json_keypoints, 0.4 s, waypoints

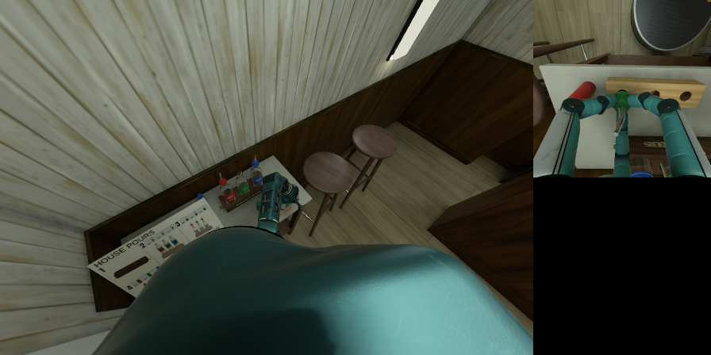R 382 -267 869, 0 0 -100, 32 95 0, 19, tips 0 -18 151, 15 9 150, -15 9 150. Base. Camera 92 -28 1715, 47 -22 -85, -41 -91 0
{"arm": {"points": [382.1, -267.2, 989.1, 376.0, -285.6, 869.1, 388.5, -248.7, 869.1], "thumb": [0.0, -18.4, 150.6], "index": [15.3, 8.9, 150.1], "middle": [-14.9, 8.6, 149.8]}, "base": [0.0, 0.0, 0.000]}

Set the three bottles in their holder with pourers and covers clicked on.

{"arm": {"points": [382.2, -267.5, 1006.1, 378.4, -278.8, 886.1, 386.2, -255.7, 886.1], "thumb": [0.0, -3.6, 143.4], "index": [-2.6, -2.1, 139.8], "middle": [3.1, -2.4, 138.6]}}
